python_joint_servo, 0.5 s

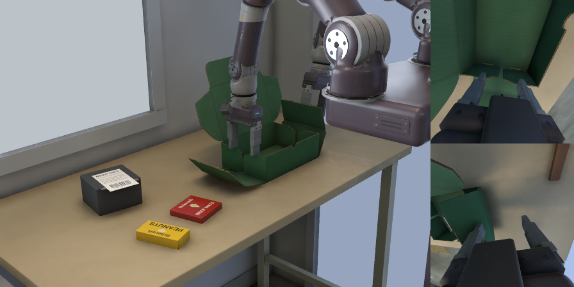R joints 13 59 -2 105 35 25 -47, 450 -226 887, -1 25 -97, 1 -97 -25, 83. L joints -12 46 26 90 0 17 -78, 443 106 868, 1 0 -100, -100 0 -1, 70. Torso joints 789. Base. Camera -543 1196 1426, 67 -66 -35, -71 -70 -3
right.servo_j([0.234, 1.030, -0.032, 1.841, 0.611, 0.442, -0.819])
right.gripper.move(0.083)
left.servo_j([-0.213, 0.800, 0.458, 1.579, -0.004, 0.298, -1.356])
left.gripper.move(0.070)
torso.move(0.789)
base.move(0.000, 0.000, 0.000)

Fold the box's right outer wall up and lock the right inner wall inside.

right.servo_j([0.214, 1.109, 0.033, 1.754, 1.020, 0.651, -1.178])
right.gripper.move(0.080)
left.servo_j([-0.211, 0.818, 0.458, 1.566, 0.002, 0.302, -1.363])
